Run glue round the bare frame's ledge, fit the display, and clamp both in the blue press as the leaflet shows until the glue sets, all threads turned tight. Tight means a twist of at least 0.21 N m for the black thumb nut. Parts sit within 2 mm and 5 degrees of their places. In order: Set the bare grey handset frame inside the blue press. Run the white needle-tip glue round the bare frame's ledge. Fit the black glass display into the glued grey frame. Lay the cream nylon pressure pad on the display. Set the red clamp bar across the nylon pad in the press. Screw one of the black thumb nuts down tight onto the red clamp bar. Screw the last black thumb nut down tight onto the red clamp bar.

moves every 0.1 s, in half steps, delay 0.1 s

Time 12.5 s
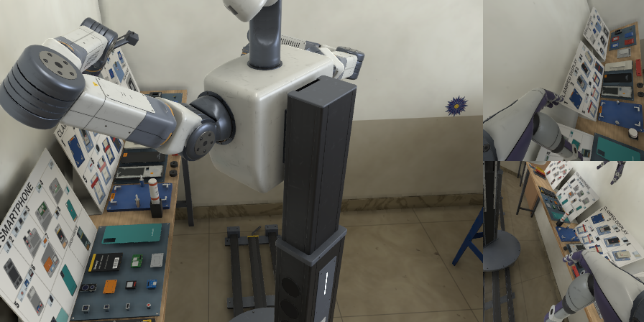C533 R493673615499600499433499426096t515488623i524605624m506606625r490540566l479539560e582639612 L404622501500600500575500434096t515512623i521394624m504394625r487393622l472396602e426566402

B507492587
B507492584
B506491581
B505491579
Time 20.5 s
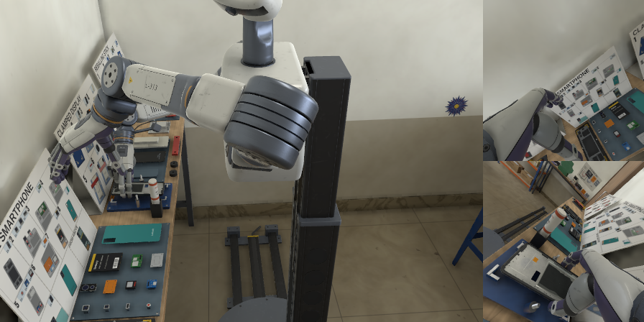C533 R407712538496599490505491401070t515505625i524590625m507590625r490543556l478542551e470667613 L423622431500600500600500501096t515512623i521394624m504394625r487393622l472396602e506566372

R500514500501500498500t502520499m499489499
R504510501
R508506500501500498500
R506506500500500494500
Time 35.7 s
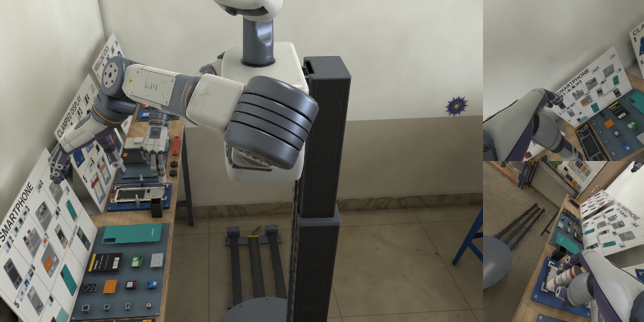C533 R433702548497600492489492401016t517534623i525566626m506564626r490543556l478542551e491646632 L423622431500600500600500501096t515512623i521394624m504394625r487393622l472396602e506566372

R502500445
R502498443
R502500445
R502500458
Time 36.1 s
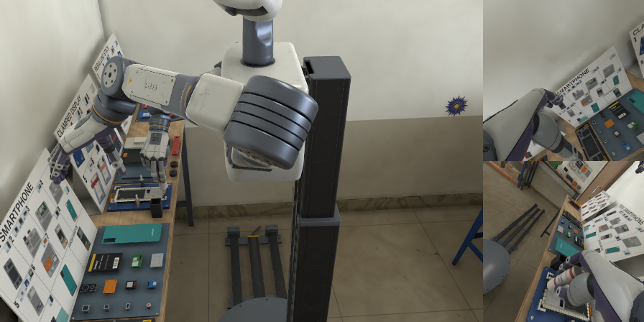C533 R433702539497600492489492401016t517534623i525566626m506564626r490543556l478542551e487654629 L423623431500600500600500501096t515512623i521394624m504394625r487393622l472396602e506565372

R501500477
hold
hold
hold
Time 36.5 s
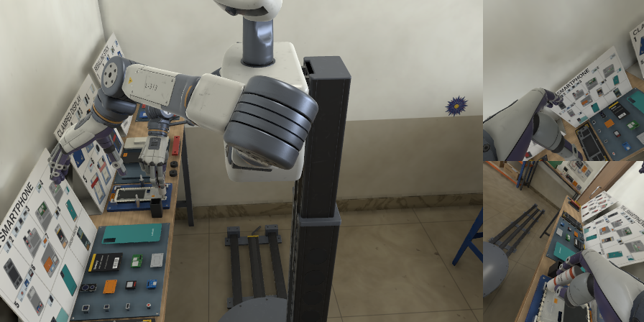C533 R434702533497600492489492401016t517534623i525566626m506564627r490543556l478542551e485659625 L423622431500600500600500501096t515512623i521394624m504394625r487393622l472396602e506565372

R500482500
R500466500501500502500
R499454496504500505500
R501456489507500508500
R500464471510500512500
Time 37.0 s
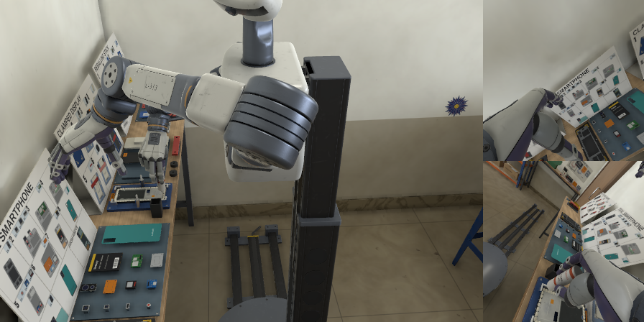C533 R434696533496600493489492401016t517534623i525566626m506564627r490543556l478542551e484657626 L423622431500600500600500501096t515512623i521394624m504394625r487393622l472396602e506566372

R498474452513500515500
R496488438515500516500
R495500435515500516500
R497512447510500514500
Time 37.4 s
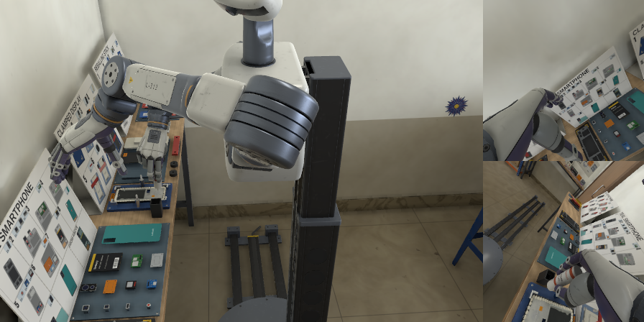C533 R433691525486599501489500401016t517534623i525566627m506564627r490543556l478542551e475663619 L423622431500600500600500501096t515512623i521394624m504394625r487393622l472396602e506565372

R500516465507500508500
R502512485
hold
hold
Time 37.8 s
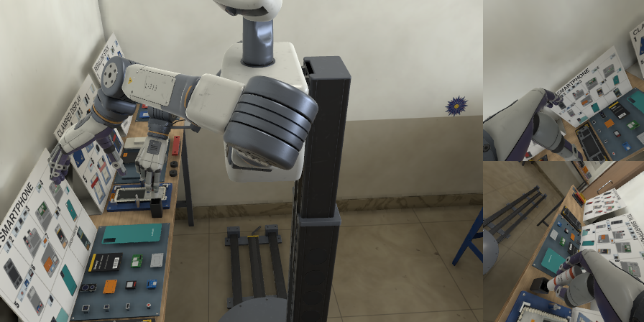C533 R432693518480598507489505401016t517534623i525566627m506564627r490543556l478542551e470670611 L423623431500600500600500501096t515512623i521394624m504394625r487393622l472396602e506565372

hold
hold
R500514500
R500526500498500501500
R500532500
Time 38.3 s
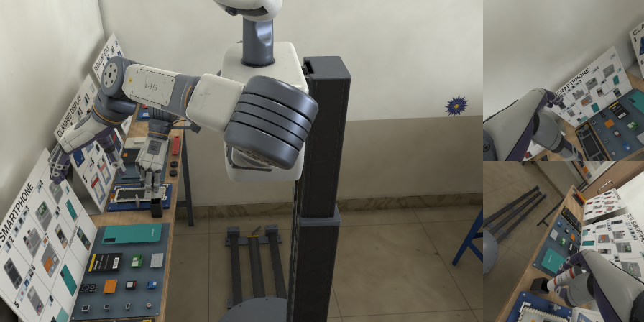C533 R432694518480598507489504401016t517534623i525566627m506564627r490543556l478542551e470670611 L423623431500600500600500501096t515512623i521394624m504394625r487393622l472396602e506566372

R500526500
R503516497
R505508494499500498500
R501504498493500492500
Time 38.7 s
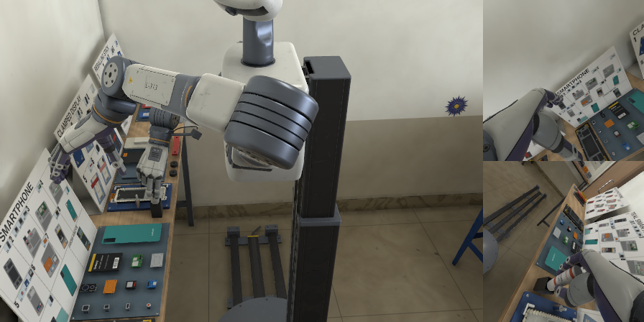C533 R432700517480598506489504401016t517534623i525566627m506564627r490543556l478542551e473672611 L423622431500600500600500501096t515512623i521394624m504394625r487393622l472396602e506566372

R493506506487500485500
R485510513479500479500
R482512516476500476500
R486512510482500482500
